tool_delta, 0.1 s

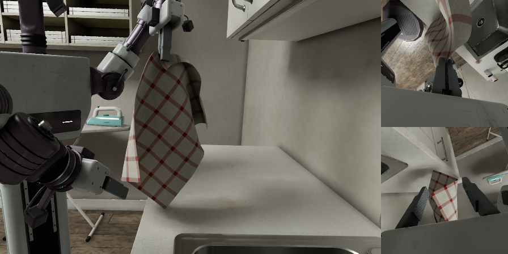R -171 241 484, 21 62 76, -96 -2 28, 78. L -68 -22 645, -1 96 -27, 52 -22 -83, 3. Camera 376, 1 21 98, 100 -3 0

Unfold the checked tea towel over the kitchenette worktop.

R495488505486499489497 L500500500500500500497
